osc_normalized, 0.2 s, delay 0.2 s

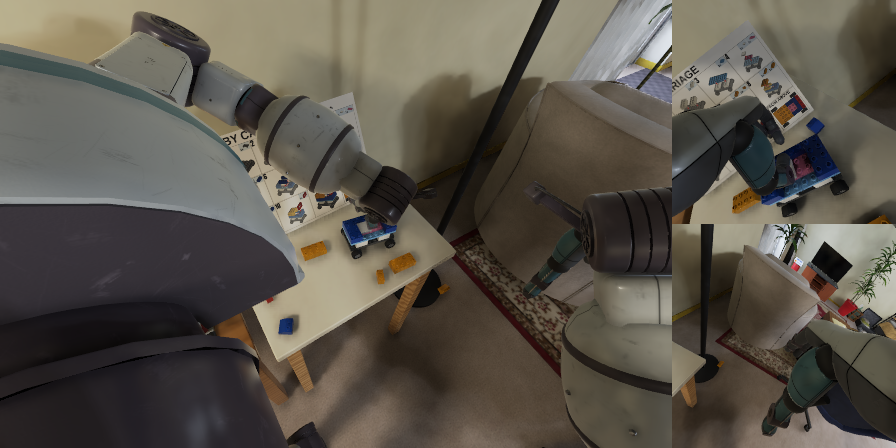R 597 73 1000, 0 0 -100, 100 0 0, 119, tips 21 -14 152, 30 130 154, 6 130 155. L 463 444 836, 4 4 -100, -19 -98 -5, 8, tips 24 -38 133, 26 -79 136, 9 -54 90. Base. Head 58 53. Camera 142 63 1457, 31 51 -80, 85 -52 0

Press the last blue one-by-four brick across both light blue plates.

[0.000, 0.000, 0.000, 0.000, 0.000, 0.000, -1.00, 0.000, 0.000, 0.000, 0.000, 0.000, 0.000, 0.000, 0.000, 0.000, 0.003, 0.006, 0.057, 0.000, 0.000, 0.000, 0.84, 0.001, 0.007, 0.000, 0.001, -0.007, 0.001, 0.000, 0.001, 0.007, 0.000, 0.000, 0.000, 0.000, 0.000]
